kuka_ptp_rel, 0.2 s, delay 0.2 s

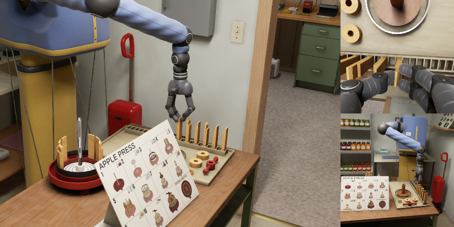R joints 93 12 -114 100 -65 -4 -18, 702 71 135, 5 2 -100, -97 -25 -5, 3, tips 0 -14 176, 15 12 178, -15 12 177. Torso joints 845. Camera 1909 -1496 948, -58 72 -37, 77 64 5

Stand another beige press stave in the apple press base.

PTP_REL {A1 1.35, A2 3.37, A3 1.27, A4 4.97, A5 -1.31, A6 -0.33, A7 4.79}
GRIP(0.4)
